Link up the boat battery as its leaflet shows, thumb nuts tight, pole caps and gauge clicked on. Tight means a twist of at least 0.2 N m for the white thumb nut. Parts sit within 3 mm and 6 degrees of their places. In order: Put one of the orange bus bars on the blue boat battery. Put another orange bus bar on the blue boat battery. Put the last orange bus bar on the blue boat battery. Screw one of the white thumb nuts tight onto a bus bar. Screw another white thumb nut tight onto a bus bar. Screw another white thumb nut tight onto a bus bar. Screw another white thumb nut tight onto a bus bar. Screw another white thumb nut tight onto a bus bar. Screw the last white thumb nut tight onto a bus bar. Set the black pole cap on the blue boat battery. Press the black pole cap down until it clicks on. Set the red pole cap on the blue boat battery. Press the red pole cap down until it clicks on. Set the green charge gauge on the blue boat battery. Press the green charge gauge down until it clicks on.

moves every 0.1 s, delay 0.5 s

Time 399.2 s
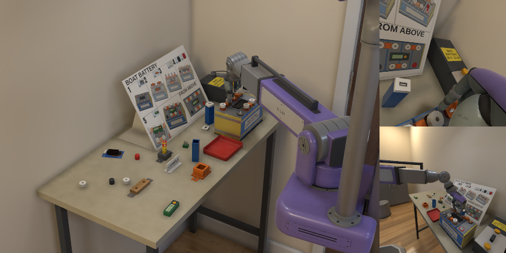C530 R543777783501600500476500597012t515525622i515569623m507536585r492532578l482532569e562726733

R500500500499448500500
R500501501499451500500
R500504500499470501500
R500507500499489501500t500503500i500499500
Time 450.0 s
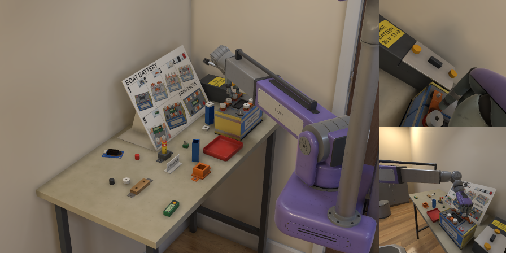C530 R550777793501600499551500586012t515526622i515570623m507536586r491531578l482532569e549726744

R501498500500448501500
R501499500500447501500
R500501499499448501500
R500502499499454501500
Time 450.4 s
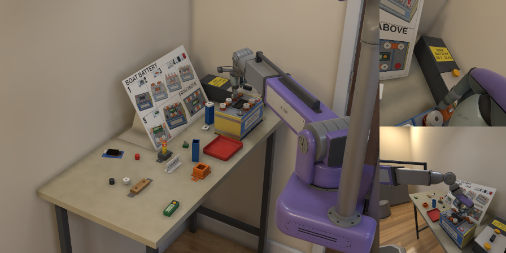C530 R550777793501600500475500597013t515526622i515570623m506536587r491531578l482532570e567726743

R500505500499473501500
R500507500t499503500i500495500
Rt500505500i501492499
R500500499500500500500t500505500
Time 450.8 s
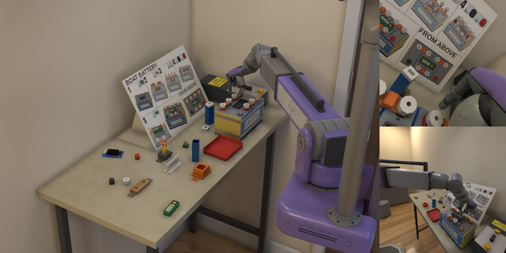C530 R550777793501600501415500552013t515526622i515570623m506536587r491531578l482533570e580726756

Rt500505500i499500500
Rt501509497i501492499m500500499r500500499l501500500
Rt503523490i504477493m501498496r500499496l501499497
Rt505535482i507463485l502499496
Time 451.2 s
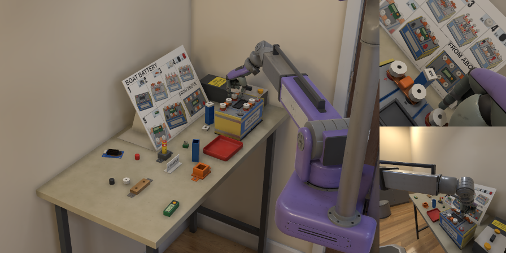C530 R550779793500600500405500530009t515528622i515566623m506536587r491531578l481533570e581729763

Rm501498496r500499496
R500499499500503500500t505536481i507462483m500498496r500499496l502500496
R500499499500515500500t504535481i507463483m500498496r500499496l501499496
R500499499500526500500t504534482i506465485m500499496r500499496l501499496
R500499499500530500500t505531484i506468487m500499496r500499496l501499496
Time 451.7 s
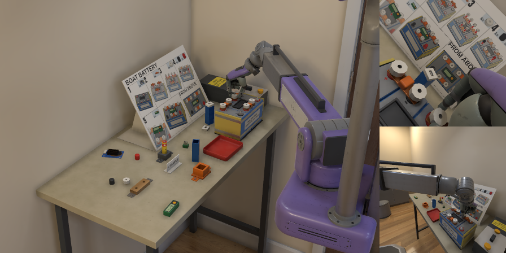C530 R550779793500600500405500530003t516531622i516564623m506535584r492531576l482532568e581729763

R500499500501528500500t507529486i505470489m500499496r500499496l501500496
R500499500501519500500t509527488i504472490m500499496r500499496
R501499500501511500500t509526488i504474491m500499496r500499496l500500498
R501499500500508500500t508524490i504476493m500500496r500500496l500500498
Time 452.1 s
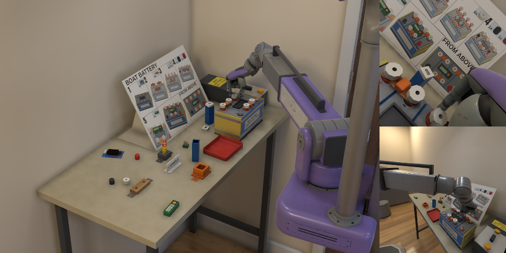C530 R550779793500600500413500549002t512532622i516563622m507533579r492530572l483531563e580729758

R501499500500508500500t507521492i503480494r500500496
R501499500500508499500t507519493i503482495m500500497l500501499
R501499499500508499500t507516494i502486496m500501498r500500497
R501499499500508500500t507514495i501489497
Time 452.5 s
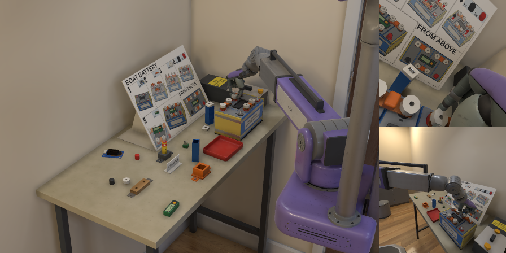C530 R549779793500600500432500573002t512531622i516563622m507532574r492528568l484530559e577729750

R501499499500508500500i501490498
R501499499501508500500t507516495i501488497
R501499499501508500500t508521492i502482495
R501499499500508500500t508523491i502479494
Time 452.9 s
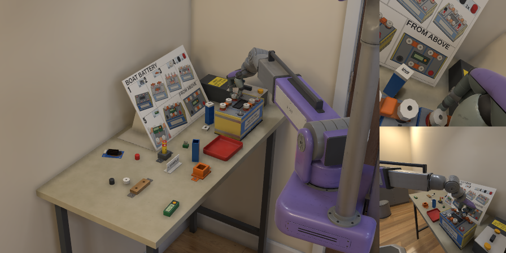C530 R549779793500600500441500581003t513530622i516563622m507532571r492528565l483531556e575728748

R500499499500508500500t508525489i503476492
R501499499500508500500t509526489
R501499499500508500500t509525490i504478493
R501499499500508499500t509525489i504477492
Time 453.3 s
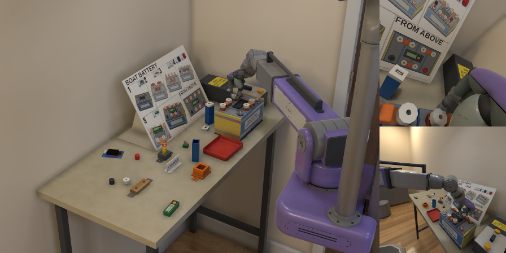C530 R550779793500600500451500587003t513531622i516564623m507533570r492528564l483531556e573729746

R501498499500508499500t510529486i505473490
R501499499500508500500t510530486i504471489
R501499499500507500500t511536481i506465485
Rt512537480i507464484
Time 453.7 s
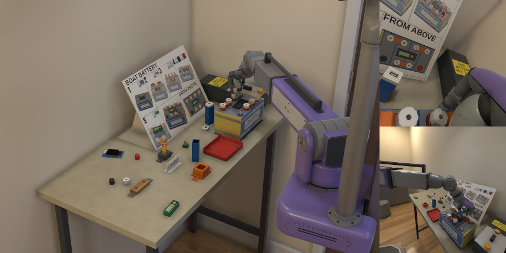C530 R549780793500600500461500592003t513531622i516563622m507533570r492528564l483531556e571729744

Rt512536481
R500498499500501500500t512535481i505465485
Rt512534482i506467486
R501499499t513533483i506468487
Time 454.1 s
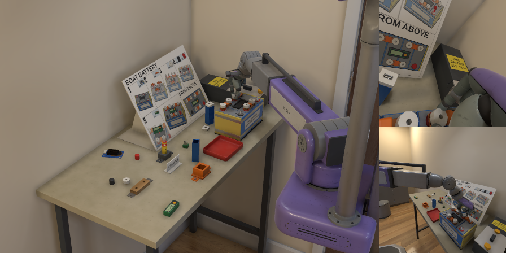C530 R550780793500600500471500596002t513531621i517563623m507533570r492528564l483531556e568729743

Rt512532484i505469488
Rt512529487i505472490
Rt505514496i502487497r500500499
Rt499500500i501500500r500500501
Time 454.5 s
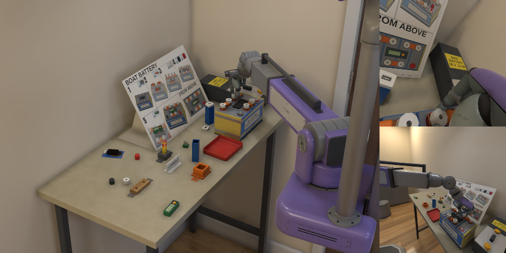C530 R550779793500600500472500596002t512531621i516563622m507533570r492528564l483531556e568729743

Rt499499500r499500500
Ri500501500r500500499
Rt501499500r500500499
Rt501498500i500501500
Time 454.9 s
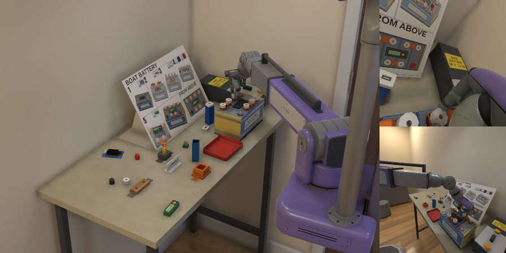C530 R550779793500600500472500596003t513531622i515564622m507533570r492528564l483531556e568729743

Rt501495499i499505500m500500503r500500502l500500502
Rt502494500i499507500m500502505r500501505l500500508
Rt502496500i499507500m500502507r500501506l500500506
Rt502499500i500503500m499502511l500501506
R500495500i499500500r499502505l500500503
R500490499t501501500i500498500m500501504r499502505l500500506
